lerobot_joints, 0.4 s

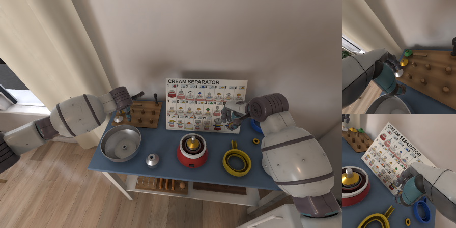R joints 12 48 11 111 52 -73 0, 586 -497 187, 0 0 -100, 99 16 0, 26, tips 21 35 153, 34 82 154, 9 81 154. L joints 73 21 -79 85 25 -93 98, 775 28 115, 1 1 -100, -81 -58 -2, 58, tips 21 -19 153, 34 -97 154, 9 -97 154. Torso joints 541. Base. Camera 147 -222 810, 65 -1 -76, -8 -99 -6
{"right_j1.pos": 11.6, "right_j2.pos": 48.0, "right_j3.pos": 11.0, "right_j4.pos": 110.6, "right_j5.pos": 51.7, "right_j6.pos": -73.4, "right_j7.pos": -0.4, "right_grip.pos": 22, "right_thumb_x.pos": 21.0, "right_thumb_y.pos": 34.6, "right_thumb_z.pos": 153.3, "right_index_x.pos": 33.6, "right_index_y.pos": 81.5, "right_index_z.pos": 154.3, "right_middle_x.pos": 8.5, "right_middle_y.pos": 81.4, "right_middle_z.pos": 154.5, "left_j1.pos": 73.3, "left_j2.pos": 20.7, "left_j3.pos": -78.8, "left_j4.pos": 84.7, "left_j5.pos": 24.9, "left_j6.pos": -92.6, "left_j7.pos": 97.6, "left_grip.pos": 49, "left_thumb_x.pos": 21.5, "left_thumb_y.pos": -18.6, "left_thumb_z.pos": 153.2, "left_index_x.pos": 34.2, "left_index_y.pos": -97.0, "left_index_z.pos": 154.2, "left_middle_x.pos": 8.9, "left_middle_y.pos": -97.4, "left_middle_z.pos": 154.5, "t1.pos": 541.2, "forward.pos": 0.0, "left.pos": 0.0, "turn_left.pos": 0.0}

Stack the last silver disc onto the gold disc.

{"right_j1.pos": 11.6, "right_j2.pos": 48.0, "right_j3.pos": 11.1, "right_j4.pos": 110.6, "right_j5.pos": 51.8, "right_j6.pos": -73.4, "right_j7.pos": -0.4, "right_grip.pos": 22, "right_thumb_x.pos": 21.2, "right_thumb_y.pos": 34.3, "right_thumb_z.pos": 152.6, "right_index_x.pos": 33.4, "right_index_y.pos": 82.2, "right_index_z.pos": 154.3, "right_middle_x.pos": 8.5, "right_middle_y.pos": 82.0, "right_middle_z.pos": 154.7, "left_j1.pos": 73.1, "left_j2.pos": 21.2, "left_j3.pos": -77.3, "left_j4.pos": 76.0, "left_j5.pos": 24.9, "left_j6.pos": -90.5, "left_j7.pos": 99.8, "left_grip.pos": 49, "left_thumb_x.pos": 21.6, "left_thumb_y.pos": -18.3, "left_thumb_z.pos": 153.2, "left_index_x.pos": 34.2, "left_index_y.pos": -97.2, "left_index_z.pos": 154.2, "left_middle_x.pos": 8.9, "left_middle_y.pos": -97.5, "left_middle_z.pos": 154.4, "t1.pos": 540.7, "forward.pos": 0.0, "left.pos": 0.0, "turn_left.pos": 0.0}
